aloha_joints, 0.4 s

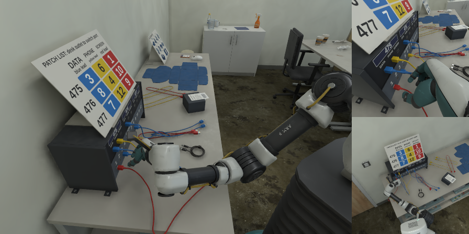R joints 35 12 78 -41 -96 124, 547 -475 157, 55 -38 -75, -58 -81 -2, 13, tips 15 27 124, 15 67 126, 6 44 74, -10 40 66, -21 40 59. Torso joints 376. Base. Camera 646 20 683, -40 -71 -58, -87 49 0
[0.608, 0.213, 1.363, -0.723, -1.684, 2.163, 0.14, 0.015, 0.027, 0.124, 0.015, 0.067, 0.126, 0.006, 0.044, 0.074, -0.010, 0.040, 0.066, -0.021, 0.040, 0.059, 0.376, 0.000, 0.000, 0.000]

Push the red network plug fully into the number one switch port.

[0.628, 0.266, 1.150, -0.669, -1.532, 2.238, 0.14, 0.014, 0.027, 0.125, 0.015, 0.067, 0.125, 0.006, 0.043, 0.074, -0.010, 0.040, 0.066, -0.021, 0.040, 0.059, 0.376, 0.000, 0.000, 0.000]
